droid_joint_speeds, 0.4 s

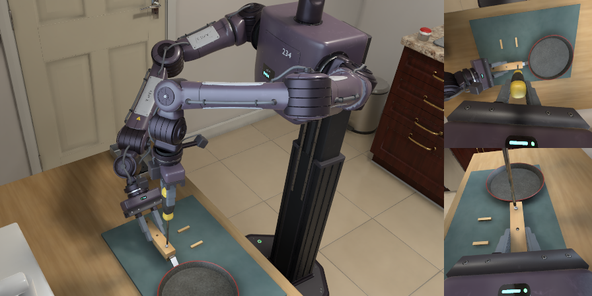R joints 75 9 -115 53 -22 36 -125, 564 91 55, -8 73 -68, 99 10 0, 30. L joints 113 25 -117 83 -75 22 139, 555 153 248, -1 0 -100, 11 99 0, 29. Torso joints 829. Base. Camera 925 927 1042, -45 -67 -60, -86 51 7

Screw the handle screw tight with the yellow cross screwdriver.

[0.00, 0.00, 0.00, 0.00, 0.00, 0.00, 0.00, 1.00, -0.01, 0.00, 0.01, 0.00, -0.01, -0.01, 0.07, 1.00, 0.000, 0.000, 0.000, 0.000]
